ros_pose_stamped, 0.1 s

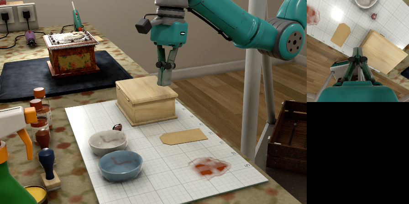R 856 -358 116, 20 -4 -98, -19 -98 1, 0. Camera 1610 -18 401, -83 -41 -38, -43 90 -4
pose: {position: {x: 0.8558, y: -0.3578, z: 0.1164}, orientation: {x: 0.990, y: -0.093, z: 0.103, w: 0.012}}
gripper: {position: 0.0000}

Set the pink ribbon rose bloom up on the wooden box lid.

pose: {position: {x: 0.8560, y: -0.3575, z: 0.1161}, orientation: {x: 0.987, y: -0.121, z: 0.102, w: 0.010}}
gripper: {position: 0.0320}
